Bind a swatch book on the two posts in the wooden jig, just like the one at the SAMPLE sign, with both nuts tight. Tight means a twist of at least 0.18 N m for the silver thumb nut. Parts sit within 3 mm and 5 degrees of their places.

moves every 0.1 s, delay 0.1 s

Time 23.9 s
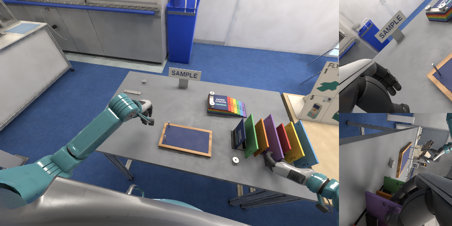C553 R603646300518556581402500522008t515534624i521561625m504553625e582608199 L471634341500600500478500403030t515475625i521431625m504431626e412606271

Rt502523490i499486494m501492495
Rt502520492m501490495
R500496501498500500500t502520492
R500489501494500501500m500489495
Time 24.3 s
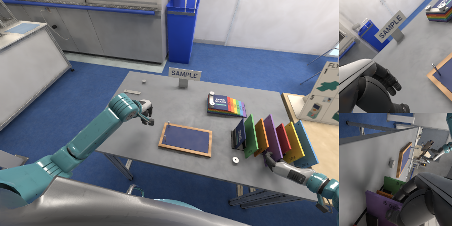C553 R603646300518556581402500522001t516539623i520554623m505554625e582608199 L471634341500600500478500403030t515475625i521431625m504431626e412606271

R500479501488500502500i500489496e516493504
R500470502483500504500t502521491
R501463503479500505500
R501461503476500506500
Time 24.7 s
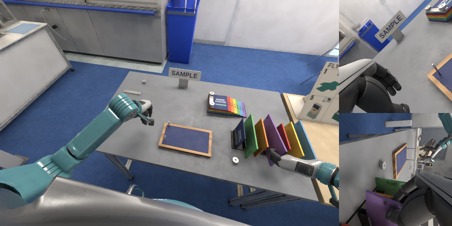C553 R603637300515571569402500521000t516539623i521554624m504554625e589606201 L471634341500600500478500403030t515475625i521431625m504431626e412606271

R501462504474500506500
R501465504474500506500
R501469504474500506500
R501473503474500506500
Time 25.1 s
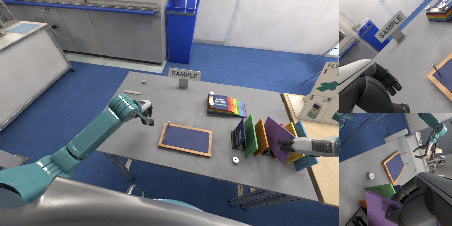C553 R603622300508592538402500521000t516538623i521554624m504553625e605596213 L471635341500600500478500403030t515475625i521431625m504431626e412606271

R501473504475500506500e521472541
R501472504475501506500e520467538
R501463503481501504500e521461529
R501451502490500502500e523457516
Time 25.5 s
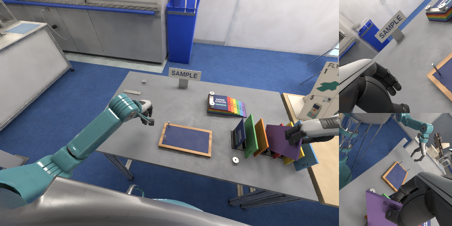C553 R603611300500600502402500521000t516538623i521554624m504553625e615584230 L471635341500600500478500403030t515475625i521431625m504431626e412606271

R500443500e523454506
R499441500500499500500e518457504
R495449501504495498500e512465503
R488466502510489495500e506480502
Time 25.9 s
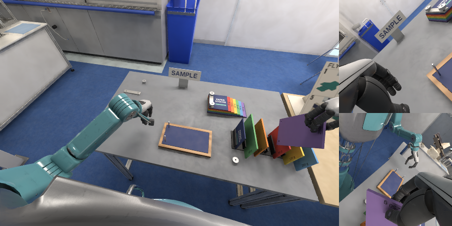C553 R603587300500600497402501520000t516538623i521554624m504553625e624566235 L471634341500600500478500403030t515475625i521431625m504431626e412606271

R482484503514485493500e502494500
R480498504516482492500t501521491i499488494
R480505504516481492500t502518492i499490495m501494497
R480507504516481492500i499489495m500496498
